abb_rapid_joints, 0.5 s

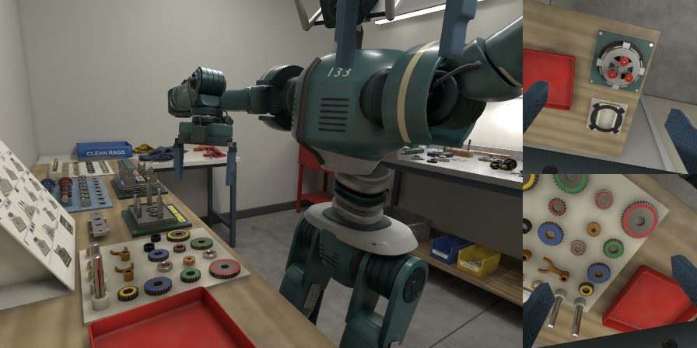R joints 84 47 -78 135 87 -93 41, 327 -126 211, 10 10 -99, -72 69 -1, 110. L joints 5 126 29 117 -42 99 -141, 289 300 433, 0 0 -100, 0 100 0, 110. Torso joints 476. Base. Camera 564 515 379, -50 -83 -23, -86 51 3
T_ROB_R: MoveAbsJ [83.7,46.7,-77.8,135.1,86.7,-92.7,41.0], vmax, fine, tool0;
T_ROB_R: g_MoveTo 110.0;
T_ROB_L: MoveAbsJ [4.8,125.6,29.0,117.3,-42.5,98.5,-140.9], vmax, fine, tool0;
T_ROB_L: g_MoveTo 110.0;
Set_torso [475.8];
Set_base [0.0,0.0,0.0];

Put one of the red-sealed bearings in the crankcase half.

T_ROB_R: MoveAbsJ [82.4,47.5,-77.6,135.7,91.6,-98.7,44.8], vmax, fine, tool0;
T_ROB_L: MoveAbsJ [4.8,125.5,28.9,117.4,-42.6,98.4,-140.9], vmax, fine, tool0;
Set_torso [476.7];
Set_base [0.0,0.1,0.0];
